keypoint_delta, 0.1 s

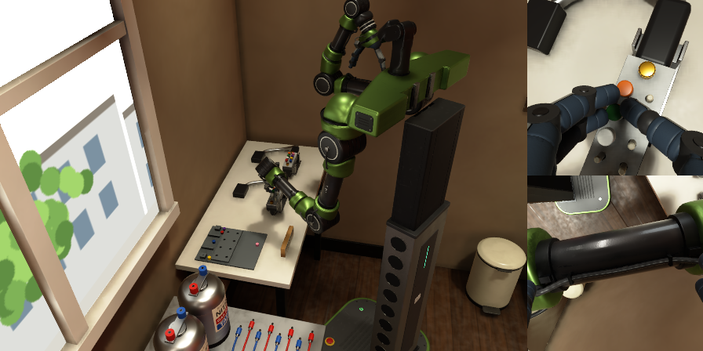R 373 710 1704, 0 100 0, -71 0 71, 126, tips 0 -75 146, 12 74 147, -12 74 147. L -20 1294 1721, -21 83 52, 97 22 4, 4, tips 0 13 145, 12 -5 146, -12 -12 147. Base. Camera 2261, -3 58 82, 100 5 0

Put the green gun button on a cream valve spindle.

R500500500 L500502500496499501505501501t500497499i500500500m500505498 B500500500
